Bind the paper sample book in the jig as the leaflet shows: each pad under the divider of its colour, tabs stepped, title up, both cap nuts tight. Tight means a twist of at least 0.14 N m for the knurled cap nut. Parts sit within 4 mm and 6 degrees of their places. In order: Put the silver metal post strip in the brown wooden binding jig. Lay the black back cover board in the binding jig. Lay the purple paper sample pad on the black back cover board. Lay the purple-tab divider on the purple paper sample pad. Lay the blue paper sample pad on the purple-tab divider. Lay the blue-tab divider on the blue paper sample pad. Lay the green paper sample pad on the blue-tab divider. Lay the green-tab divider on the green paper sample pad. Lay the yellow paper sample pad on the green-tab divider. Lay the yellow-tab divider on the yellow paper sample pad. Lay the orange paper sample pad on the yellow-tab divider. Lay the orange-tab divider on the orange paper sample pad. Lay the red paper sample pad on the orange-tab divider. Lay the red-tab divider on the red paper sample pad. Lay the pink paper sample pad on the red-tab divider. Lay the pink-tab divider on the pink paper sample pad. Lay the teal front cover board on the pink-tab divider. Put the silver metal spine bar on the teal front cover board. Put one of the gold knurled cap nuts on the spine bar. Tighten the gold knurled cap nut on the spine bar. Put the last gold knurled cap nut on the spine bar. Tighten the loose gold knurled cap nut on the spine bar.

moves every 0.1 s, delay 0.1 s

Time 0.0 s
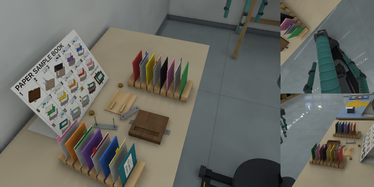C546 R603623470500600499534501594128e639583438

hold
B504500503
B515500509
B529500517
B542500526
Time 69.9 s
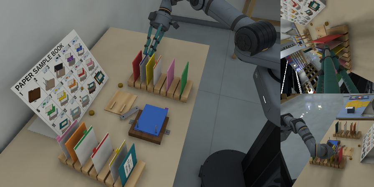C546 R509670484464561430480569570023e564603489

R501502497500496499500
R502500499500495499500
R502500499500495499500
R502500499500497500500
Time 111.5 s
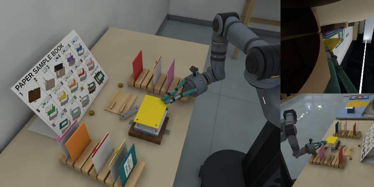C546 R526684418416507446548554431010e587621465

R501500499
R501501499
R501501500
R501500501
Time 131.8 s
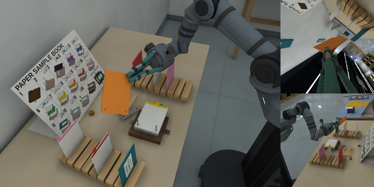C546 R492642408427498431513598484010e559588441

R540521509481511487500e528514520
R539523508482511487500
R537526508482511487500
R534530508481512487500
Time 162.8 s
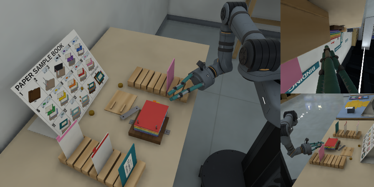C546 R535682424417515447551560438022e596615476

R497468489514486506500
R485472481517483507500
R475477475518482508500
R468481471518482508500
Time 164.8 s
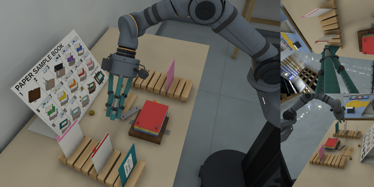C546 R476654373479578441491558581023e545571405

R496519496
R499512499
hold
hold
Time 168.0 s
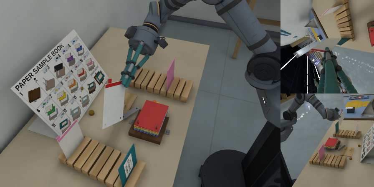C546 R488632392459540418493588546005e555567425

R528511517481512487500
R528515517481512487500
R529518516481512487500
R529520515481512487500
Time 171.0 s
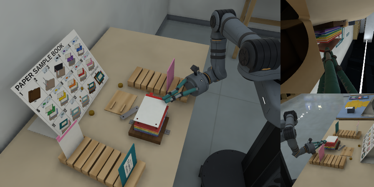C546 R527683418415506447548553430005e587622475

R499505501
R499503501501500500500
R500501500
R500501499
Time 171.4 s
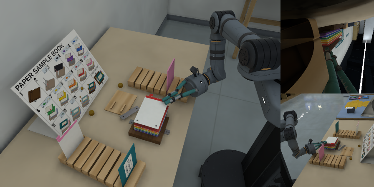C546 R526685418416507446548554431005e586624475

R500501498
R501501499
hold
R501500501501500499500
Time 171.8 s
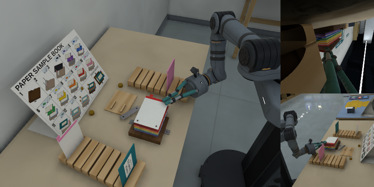C546 R527685417415507447548554431005e587624475

R500501501
R499501501501500500500
R499500500503500499500
R499499499504500498500
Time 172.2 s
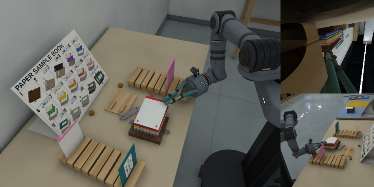C546 R527686418416509447548555432005e587624475

R500499499505500498500
R500499499505500499500
R500499499503500499500
hold
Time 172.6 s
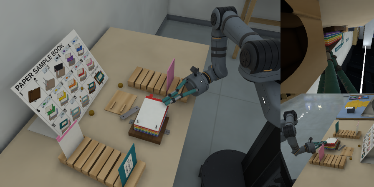C546 R526685417416515448550558436005e586619474

R500500500
hold
R500500500500500500510
hold
hold
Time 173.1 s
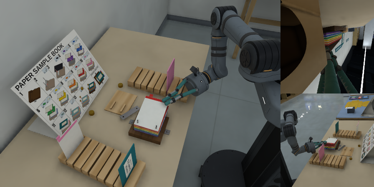C546 R526685417416515448550558436008e586618473

hold
hold
hold
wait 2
R504500505
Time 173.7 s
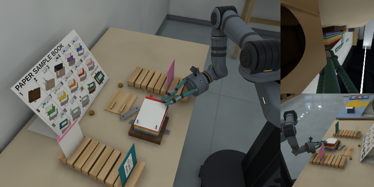C546 R526685417416515448550558436016e586618473

R509500510
R514500514
R517498515501500500507
R518489515502499500500
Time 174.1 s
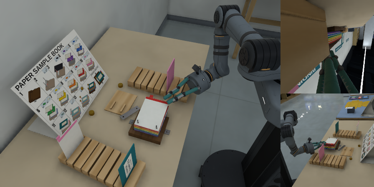C546 R530685421416515448550558436016e591618476

R518478513503497501500
R516472515508491503500
R516471517513486505500
R514471519515483506500
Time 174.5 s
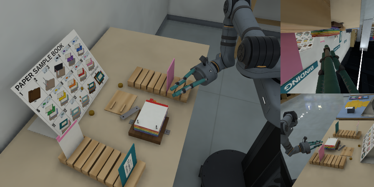C546 R538677427419517445552563443023e598607479

R513472520516482506500
R510475521517482507500
R507478522517482507500
R503483523516482507500
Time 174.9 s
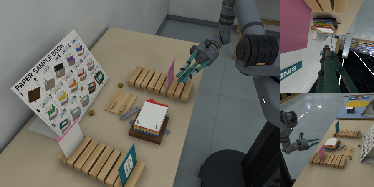C546 R544665436433527431557578475023e594587478

R500486524516482507500
R498488524517481507500
R498488524517482507500
R498488524517482507500
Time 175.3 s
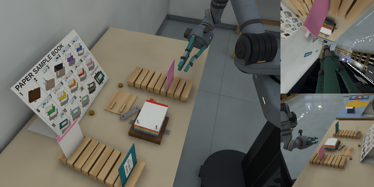C546 R545659446450541424552585512023e586577475

R498488525517482507500
R498488525517483507500
R499489525516483506500
R499489525517483506500
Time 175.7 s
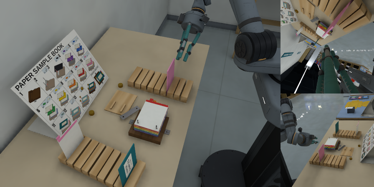C546 R544653457466557425536582546023e581570472

R498489525517483506500
R498489524517483506500
R498491524517483506500
R497498521517483506500
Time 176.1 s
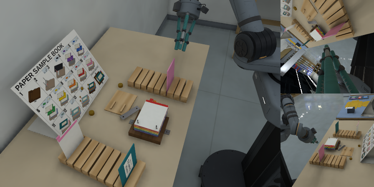C546 R543649468479573435513568572023e578566469

R496507517516484506500
R495517510512487505500
R496523504508491503500
R497523500505496501500e493509496
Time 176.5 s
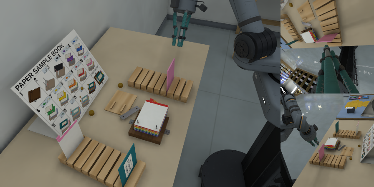C546 R542651475486584448490551586023e575564465

R499518498e496508496
R500510498
hold
hold
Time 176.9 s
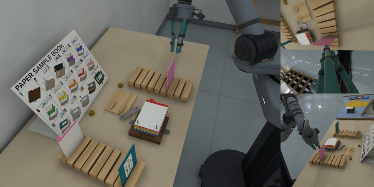C546 R541659474487586451486547587023e573567464

R500500500
R499502499
R499508496
R499514493
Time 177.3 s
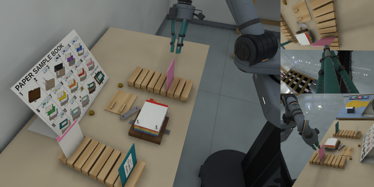C546 R541659475487586452486547587023e573567464

R498518491
R497519490
R497518490
R497514492500500500477
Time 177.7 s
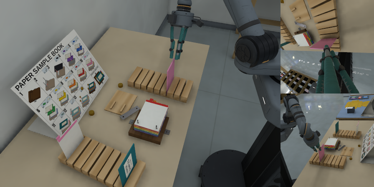C546 R540667471487586451486547587023e572570463

R498508495
R499502499
R499500501
hold
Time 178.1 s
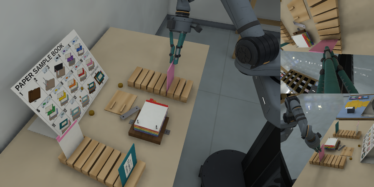C546 R539671469487586451486547587012e570571463

hold
hold
R501499500500500500500
hold
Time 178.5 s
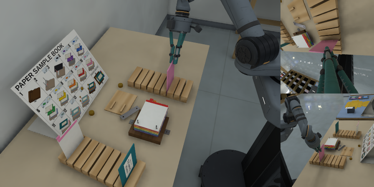C546 R539671469486586451486547587010e570571463

hold
R500500500
hold
hold
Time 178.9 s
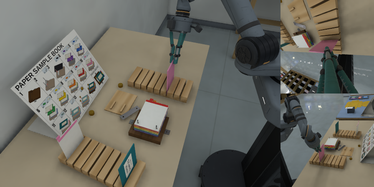C546 R539670469486586451486547587010e571571463

R500492500
R499482500
R498471499499501499500
R497464498496503499500
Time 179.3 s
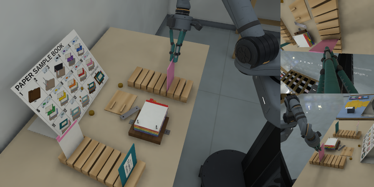C546 R539667469487586452486547587010e571569462

R496470492490508497500
R495483486485512494500
R494496480482515493500
R493503476481516493500
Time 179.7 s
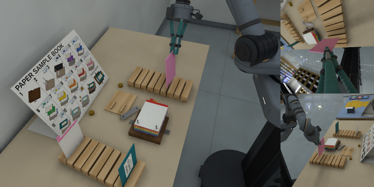C546 R537655466485581443498557582010e572566463

R494506475481516493500
R494506475482516492500
R494506476482516492500
R493506475482516493500
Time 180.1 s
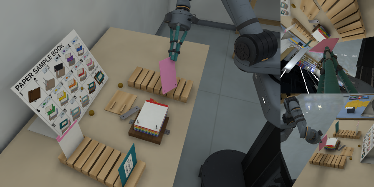C546 R535657455478565427523576560010e571572468

R493506476482516493500
R494506476482516492500
R494505476482515492500e503518503
R493506476482515493500
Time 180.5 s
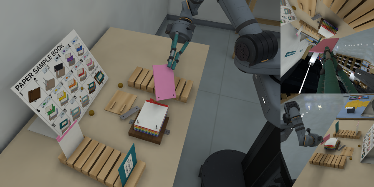C546 R532659445465546418544585530010e572579472

R493506476482516493500
R493506477482516492500
R493506478482515492500
R493506478482515492500
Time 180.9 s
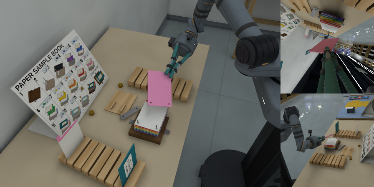C546 R528662435450528418556582494010e574587473

R493506478482516492500
R494507478483515492500
R495512480483514492500
R495516484484513493500
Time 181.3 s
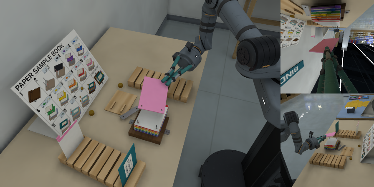C546 R525665425434513426560569459010e576597474

R496519489488510495500
R497520493492507496500
R499519497
R500516499499501499500
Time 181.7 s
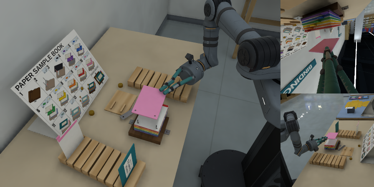C546 R523673420423505436556554437010e578611476

R500509500
hold
hold
hold
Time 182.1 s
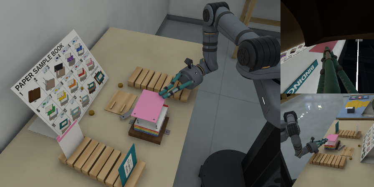C546 R523677419423506437556553436010e578615476

hold
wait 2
R503504498
R506508497
R507511497500500499500
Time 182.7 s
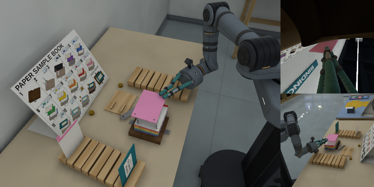C546 R524678419423506437556553436010e578616476

R506511497501500499500
R503510498
R501509499
R500506500501500500500
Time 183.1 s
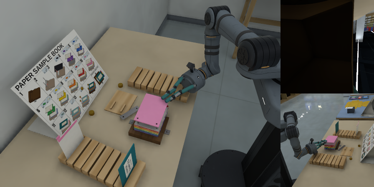C546 R526683418423507437556553436010e581620477

R499503501
R499501500501500499500
hold
R500500499
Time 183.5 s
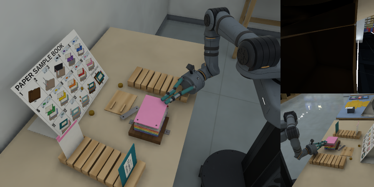C546 R526684418423508437557553437010e580621477

R501501499
R502501500
hold
R500500501501500500500
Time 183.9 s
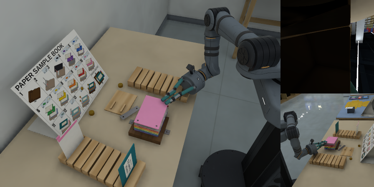C546 R526685418423508437557553437010e581621477

R499500501
R499499500503500499500
R499499500505500498500
R500498499505500498500
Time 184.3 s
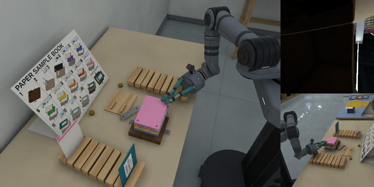C546 R526685418423510437557554439010e580620477

R500498499504500499500
R500499500503500499500
R500500500
hold
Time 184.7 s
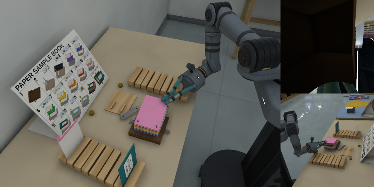C546 R526684417423516438559557442010e580614475

hold
R500499500500500500510
R500499500500500500506
R501500500
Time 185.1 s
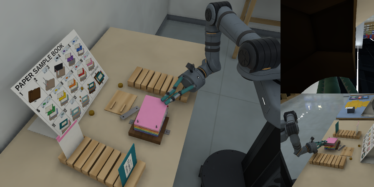C546 R526684417423517438559557443011e580614475

hold
hold
hold
R504500505
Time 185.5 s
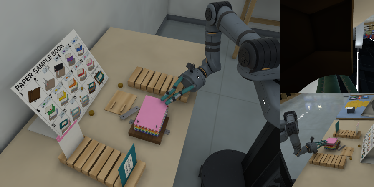C546 R526684417423517438559557443016e580614475

R509500511
R514500516
R517498516500500500507
R515487514501499501500
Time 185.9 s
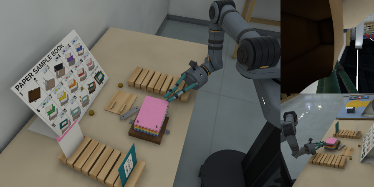C546 R530684422423517438559557443016e585614478

R508477509504497503500
R491476500510493506500
R473479490516489509500
R458483482519488511500
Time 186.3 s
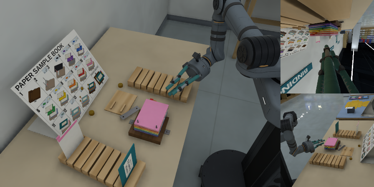C546 R531675425427519435559566453023e586604479

R451485479520488512500
R449486479520488513500
R448486479519488513500
R448487479519488512500
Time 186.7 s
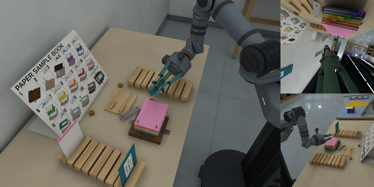C546 R510669416436528428551585487023e565592461

R448487479520488512500
R448486479520489513500
R447486480520489513500
R447487480520489512500
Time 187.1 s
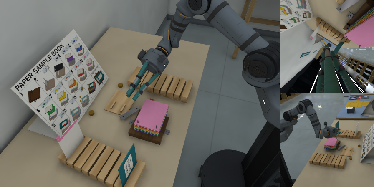C546 R488663407445538426534591522023e552584443

R447487480520489512500
R447487480520489513500
R448487480521489513500
R450491481520490512500
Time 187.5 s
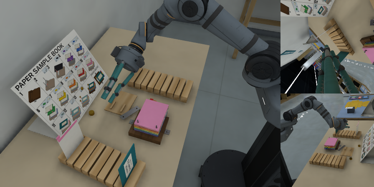C546 R465657398451551429511584553023e543582429

R454497482519490512500
R463508485516492510500
R473517488511495508500
R484521492506498505500
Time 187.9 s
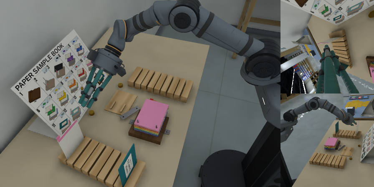C546 R448658390453561436490568572023e535587421

R492519496
R496512499
hold
hold
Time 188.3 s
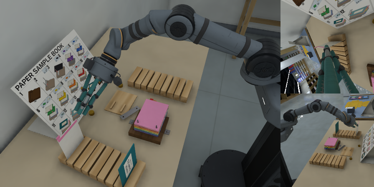C546 R445664388452562438487565575023e532593419

hold
hold
R499505495
R497510488500501501500
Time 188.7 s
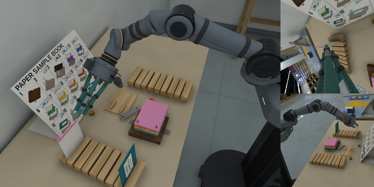C546 R445664388451561438487565575023e532593419

R495513483
R494513483
R494512486
R495509489500500501490
